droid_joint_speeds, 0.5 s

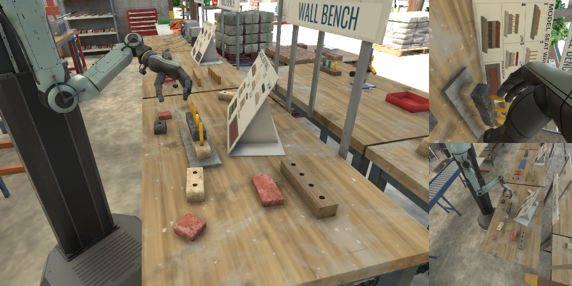R joints -88 -4 120 -58 -97 2, 291 328 1009, 58 -47 -66, 63 78 0, 68, tips 20 13 149, 27 99 150, 5 100 150, -17 100 146. Torso joints 752. Base. Camera 1064 -307 1359, -59 65 -49, 75 66 -4

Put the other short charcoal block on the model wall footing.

[-0.33, -0.17, -0.19, -0.02, -0.16, 0.56, 0.41, 0.000, 0.000, 0.000, 0.000, 0.000, 0.000, 0.000, 0.000, 0.000, 0.000, 0.000, 0.000, 0.000, 0.000, 0.000, 0.000]
